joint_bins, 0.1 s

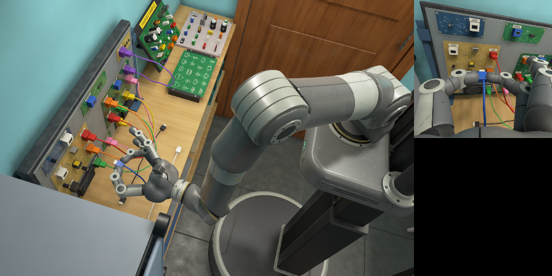R joints -47 63 -2 116 84 -100 117, 623 254 1105, 99 -12 -7, -12 -99 8, 11, tips 0 -19 157, 30 94 176, 0 15 159, -30 94 176. Torso joints 988. Base. Camera 341 651 1946, 8 -56 -83, -94 -31 11

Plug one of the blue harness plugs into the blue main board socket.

129 123 122 138 125 125 132 0 128 128 128 128 128 128 128 128 128 128 128 128 128 128 128 128
